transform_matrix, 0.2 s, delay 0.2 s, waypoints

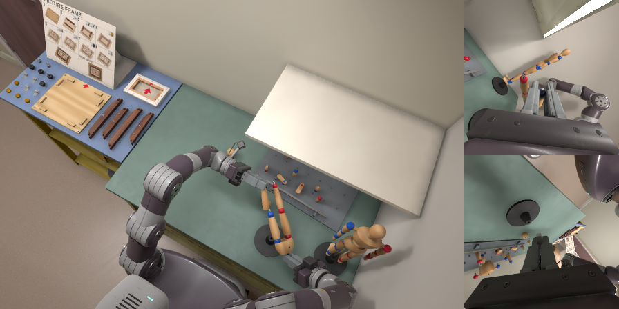R 301 -238 156, 23 74 -63, -75 55 37, 7. L 450 -60 261, -6 -99 11, -59 12 80, 16. Base. Camera 57 -154 1284, 39 21 -90, 49 -87 0
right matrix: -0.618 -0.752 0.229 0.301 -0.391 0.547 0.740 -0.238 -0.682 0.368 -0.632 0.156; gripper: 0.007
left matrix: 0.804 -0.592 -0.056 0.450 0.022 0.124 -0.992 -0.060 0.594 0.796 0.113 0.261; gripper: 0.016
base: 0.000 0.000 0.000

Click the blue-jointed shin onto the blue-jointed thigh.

right matrix: -0.616 -0.753 0.232 0.302 -0.388 0.546 0.743 -0.237 -0.686 0.368 -0.628 0.157; gripper: 0.000
left matrix: 0.804 -0.591 -0.058 0.446 0.020 0.125 -0.992 -0.065 0.594 0.797 0.112 0.258; gripper: 0.000
base: 0.000 0.001 0.000
